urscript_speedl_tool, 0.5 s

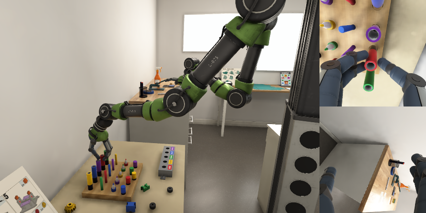R 83 273 1354, -62 54 56, -40 -84 37, 126, tips 0 -75 146, 12 74 147, -12 74 147. L -274 502 874, 6 100 0, -99 6 11, 16, tips 0 17 145, 12 -16 147, -12 -16 147. Base. Camera 594, 0 28 96, 100 0 0

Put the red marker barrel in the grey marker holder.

speedl(in_tool([0.000, 0.000, 0.000, 0.00, 0.00, 0.00]), a=5) # right
rq_move(0) # right
set_thumb([0.000, 0.000, 0.000]) # right
set_index([0.000, 0.000, 0.000]) # right
set_middle([0.000, 0.000, 0.000]) # right
speedl(in_tool([0.001, 0.000, 0.002, 0.00, 0.00, 0.00]), a=5) # left
rq_move(255) # left
set_thumb([0.000, -0.007, 0.000]) # left
set_index([0.000, 0.007, 0.000]) # left
set_middle([0.000, 0.007, 0.000]) # left
set_base([0.000, 0.000, 0.000])
